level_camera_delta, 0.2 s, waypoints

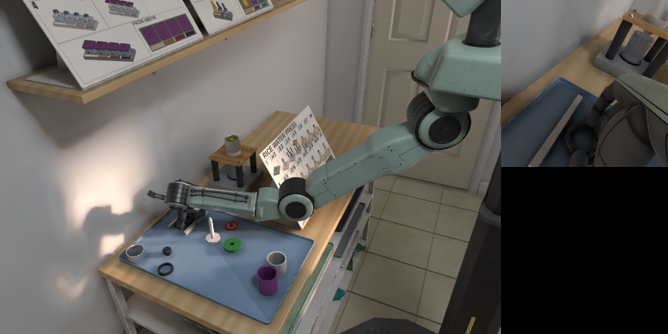R -274 865 1039, -24 97 10, 40 0 92, 24, tips 23 25 129, 23 85 131, 8 52 84, -13 48 75. Base. Camera 877, -3 53 85, 100 6 0

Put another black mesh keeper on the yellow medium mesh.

R500487500500500500485t500504498i501495498m500500496r500500497 B500500500
